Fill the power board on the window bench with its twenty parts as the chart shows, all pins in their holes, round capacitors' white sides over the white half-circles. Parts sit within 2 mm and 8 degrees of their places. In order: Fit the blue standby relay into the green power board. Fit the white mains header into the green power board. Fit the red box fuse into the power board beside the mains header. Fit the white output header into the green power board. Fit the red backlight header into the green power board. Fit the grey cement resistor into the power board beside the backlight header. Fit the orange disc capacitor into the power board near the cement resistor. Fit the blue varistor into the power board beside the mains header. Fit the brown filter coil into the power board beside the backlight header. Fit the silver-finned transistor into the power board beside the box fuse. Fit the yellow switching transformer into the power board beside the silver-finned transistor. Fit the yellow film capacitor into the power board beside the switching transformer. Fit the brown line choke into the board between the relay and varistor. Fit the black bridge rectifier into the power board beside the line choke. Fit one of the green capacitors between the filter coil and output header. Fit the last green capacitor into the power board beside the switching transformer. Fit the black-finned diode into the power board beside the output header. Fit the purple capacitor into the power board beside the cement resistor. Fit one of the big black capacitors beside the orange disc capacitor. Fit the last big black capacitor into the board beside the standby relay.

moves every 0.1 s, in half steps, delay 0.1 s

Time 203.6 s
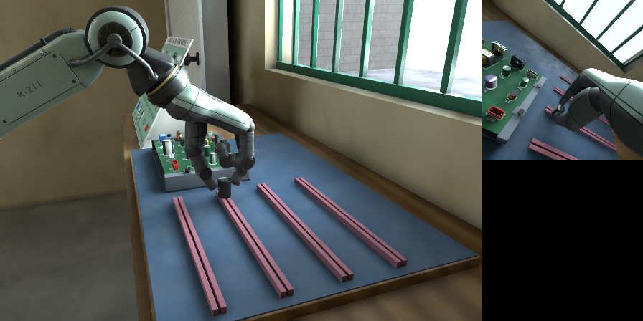C520 R491558385505600502596495529012t519534648i520578650m508552589r487549579e381532359

Rt500503500i500496500m500500501
Rt500505500i501494500
Rt500506500
Rt500501499i500498499
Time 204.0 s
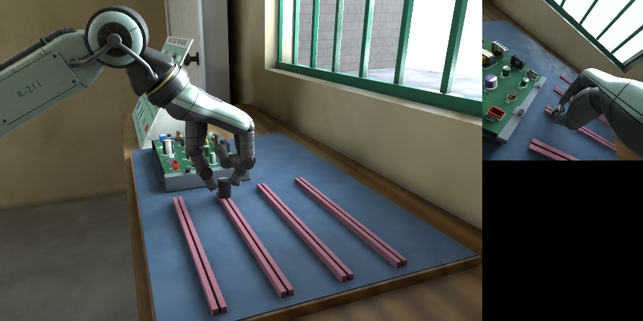C520 R491558385505600502596495529008t519536649i521575651m508552589r487549580e381532359

Rt501505498i501494498m500500498r500500498
Rm500500496r500500496
Rt501507499
Rt501506499m500500496r500500496
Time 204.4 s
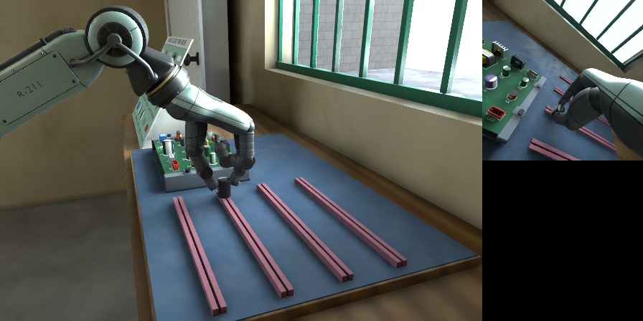C520 R491558385505600502596495529007t519537648i521574650m508553586r487549576e381532359

Rm500500496r500500497
Rm500500496r500500497
Rm500500496r500500497
hold
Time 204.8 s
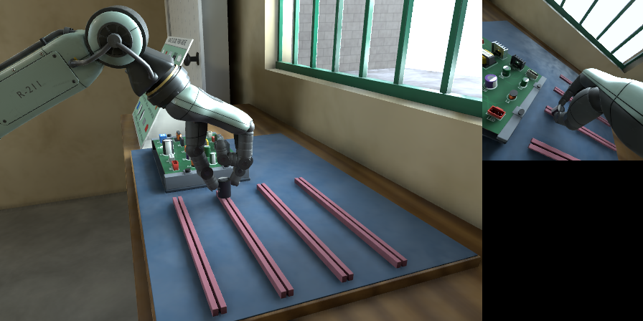C520 R491558385505600502596495529007t519537648i522574650m508553581r487549572e381532359

R500496500m500500497r500501497
R500480500
R497460504
R490438515m500501499r500501499
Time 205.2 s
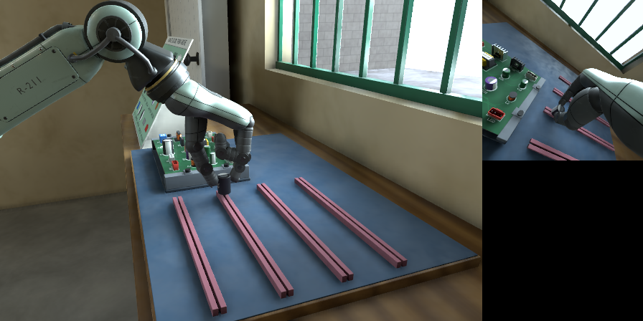C520 R491554386505600502596495529007t520537648i522574650m508553579r487550570e382532359

R482428528
R467438550
R454456570498502500500
R446476581498504500500
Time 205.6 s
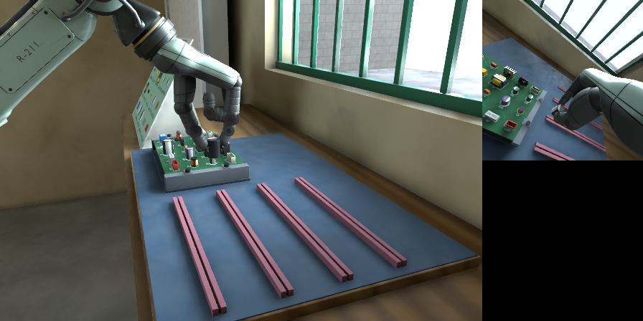C520 R484541396506600502596494528008t520537648i522574650m508554578r487551569e383531363

R443492585
R442500585502502502500
R444502583502504502500
R444500583
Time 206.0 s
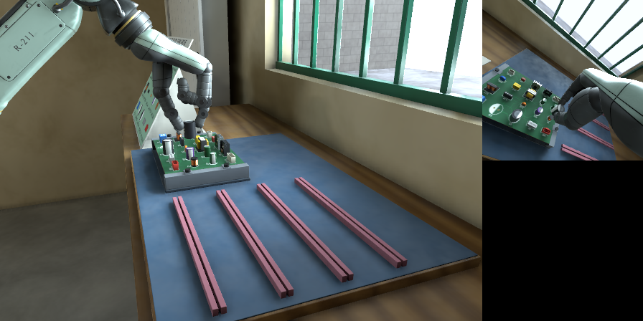C520 R471540414505600501597494525008t520537648i522574650m508554578r487551569e378532367

R442502583500502500500
R444508581500502500500
R449518576500502502500
R464532555
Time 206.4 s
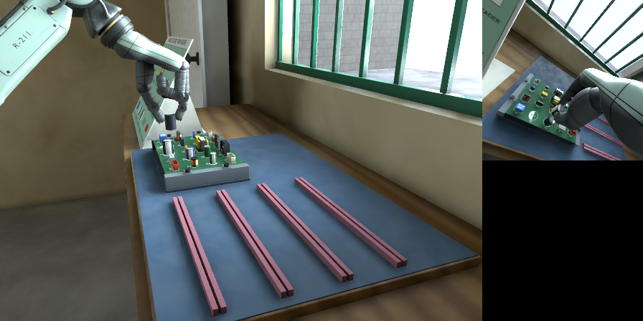C520 R459542432506600500597494523008t520537648i522574650m508554578r487551569e375532371

R479546531
R492544513502500500500
R498534502
R500518498
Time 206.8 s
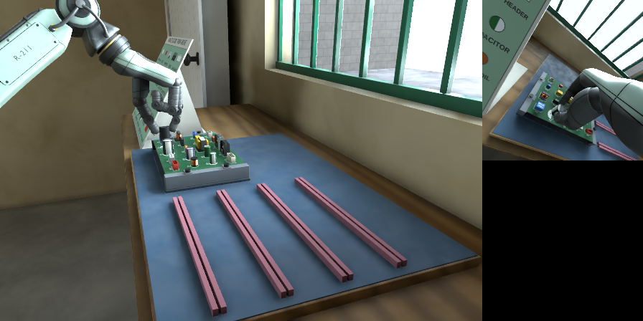C520 R456550436505600501597495523008t520537648i522574650m508554578r487551569e371533369

hold
R500500500
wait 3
R500502500
R500506500
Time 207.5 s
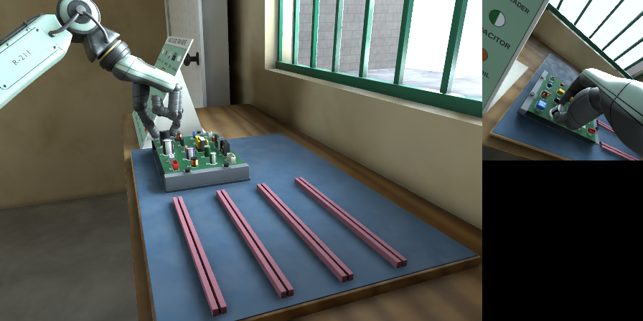C520 R456551436505600501597495523008t520537648i522574650m508554578r487551569e371533369

R500506500
R500504500t502506499
hold
hold
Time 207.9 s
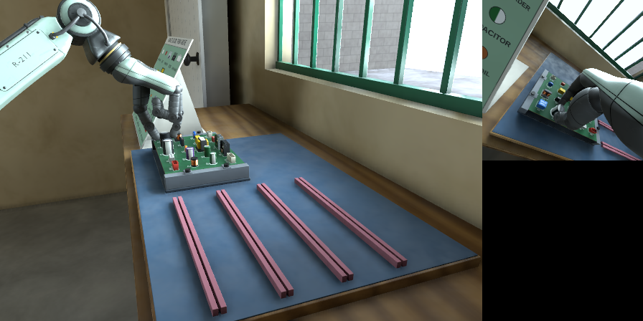C520 R456553436505600501597495523008t520537649i522574650m508554578r487551569e371533369

hold
R500502500
R500504500t501504499i500496499
Rt500501500i500499500
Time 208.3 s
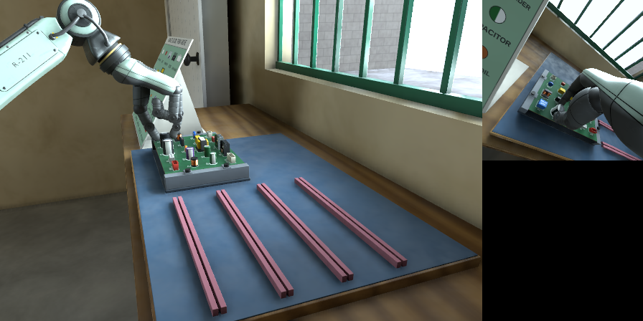C520 R456553436505600501597495523008t521537649i521574650m508554578r487551569e370533368

Rt500499500i500501500
hold
Rt500499500i500501500
Rt500499500i500501500
Rt500497500i499503500
Rt500496500
Rt500498500i499503500m500500502r500499503
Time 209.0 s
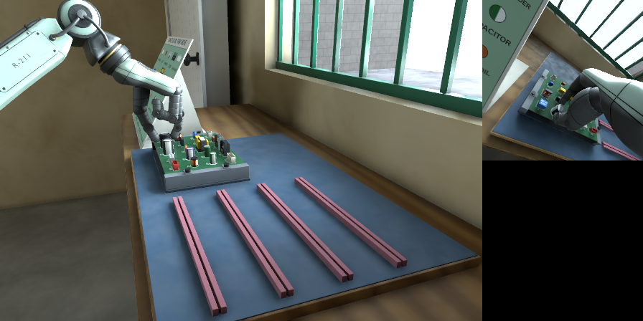C520 R456553436505600501597495523014t520533649i521578650m508554578r487551569e370533368

Rm500499506r500499506
Rm500500505r500499507
Rm500499508r500499506
Rm500500506r500499505
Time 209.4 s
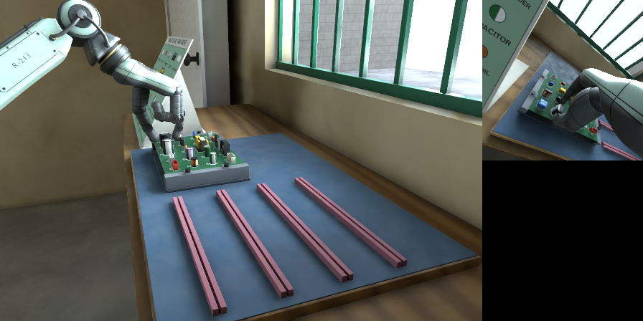C520 R456553436505600501597495523015t520532649i520580650m508553584r487549576e370533368

Rt499500500m500499504
Rm500500502
hold
Rm500500501
R500496500
R500480500
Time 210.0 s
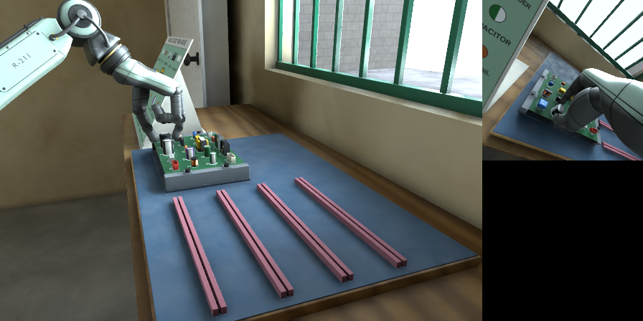C520 R456553436505600501597495523014t519532649i520579650m508552589r487548579e370533368

R501460496t500499500i500501500
R500442484t500496500i499505500
R499432467500500502500t500494500i499506500
R498438441499500504500
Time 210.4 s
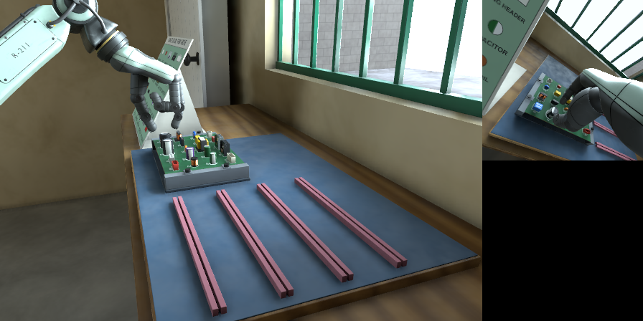C520 R456543434505600501597494523018t519530649i520582650m508552589r487548579e373532370

R499454419499500506500
R501476409
R501490409497500504500
R499496419497500504500
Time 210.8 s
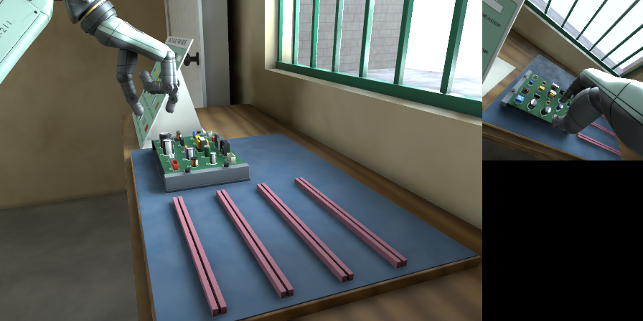C520 R456535417503600501597497523023t519526649i520585650m508552589r487548579e372533365

R499498435497500504500
R498504455
R500506474498502502500
R500504488
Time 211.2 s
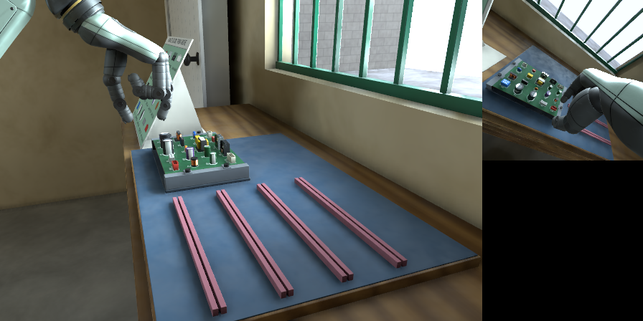C520 R456535404501600500597499523023t519526649i520585650m508552589r487548579e370534362

hold
hold
R500500500
hold
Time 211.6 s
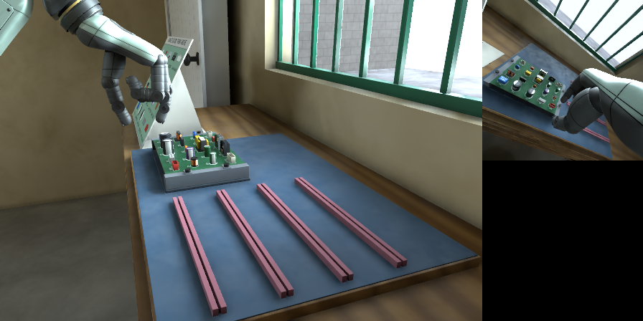C520 R456535403500600500597500522023t519526649i520585650m508552589r487548579e369534362

hold
hold
hold
hold
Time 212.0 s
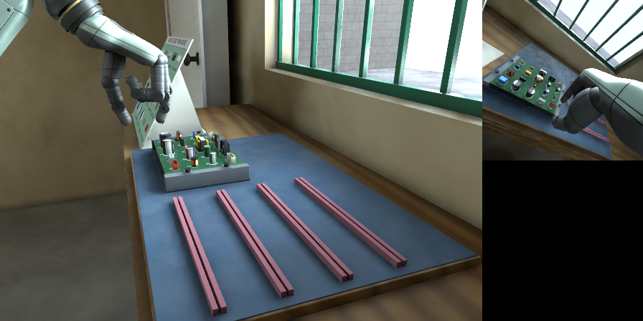C520 R456535403500600500597500522023t519526649i520585650m508552589r487548579e369534362

hold
hold
hold
hold
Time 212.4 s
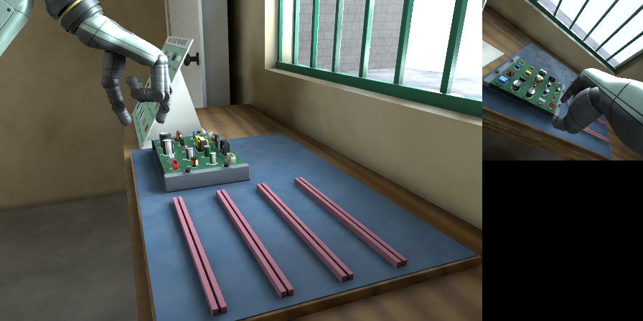C520 R456535403500600500597500522023t519526649i520585650m508552589r487548579e369534362

done
